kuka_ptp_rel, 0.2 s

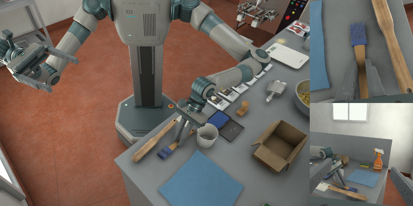R joints 46 33 3 106 -79 78 -19, 640 -220 345, 38 92 -7, 92 -38 -9, 128. L joints 70 47 -71 106 70 -70 -169, 682 189 17, 36 -31 -88, -71 -70 -5, 17. Torso joints 704. Camera 1172 110 815, -66 -3 -75, -4 100 0

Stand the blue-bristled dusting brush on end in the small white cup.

L: PTP_REL {A1 1.43, A2 -0.02, A3 0.94, A4 0.24, A5 2.29, A6 -2.15, A7 2.61}
L: GRIP(0.0)
